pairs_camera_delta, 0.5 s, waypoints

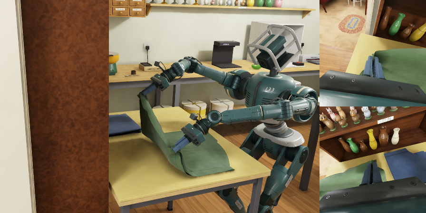R -76 -69 1746, -80 58 -17, -39 -30 87, 4. L 64 174 1457, -79 59 -15, -39 -30 87, 5. Base. Camera 1554, 5 -95 -32

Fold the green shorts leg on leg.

R: position x=-21 y=+2 z=-7 rotation rx=-1.9 ry=-1.9 rz=+4.6 grip=+1 | L: position x=-15 y=+5 z=-6 rotation rx=-2.3 ry=-1.7 rz=+3.8 grip=-5 | base forward=+0 left=+0 turn_left=+0.0
